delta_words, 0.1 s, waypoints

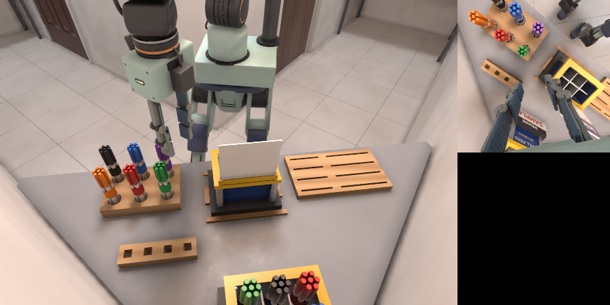R -103 364 381, 0 100 1, 53 -1 85, 44. Base. Camera 625, 0 73 68, 100 0 0

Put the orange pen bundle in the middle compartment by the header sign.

R left 45 down 15 cw 13 B500500500
